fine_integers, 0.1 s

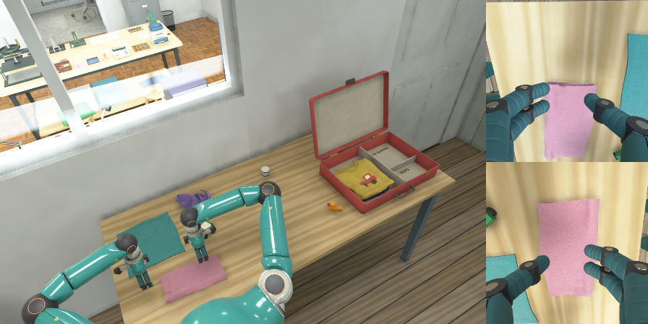R 431 -82 152, 1 1 -100, -100 7 -1, 40, tips 0 -29 145, 12 28 147, -12 28 147. L 434 148 157, 0 0 -100, 100 -7 0, 40, tips 0 29 145, 12 -28 147, -12 -28 146. Base. Camera -380 29 1334, 68 -29 -67, -46 -88 -9
43114,-8225,15200,-21320,22925,-35,4022,0,-2936,14538,1151,2823,14693,-1152,2769,14667,43359,14812,15690,22929,21433,60,4030,0,2916,14543,1151,-2814,14653,-1152,-2833,14634,0,0,0

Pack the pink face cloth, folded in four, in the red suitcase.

43604,-7819,15600,-21303,22907,-166,4032,0,-2953,14571,1152,2813,14699,-1152,2746,14666,43670,15329,16090,22942,21445,105,4039,0,2971,14526,1152,-2824,14647,-1151,-2860,14628,-1,17,-1
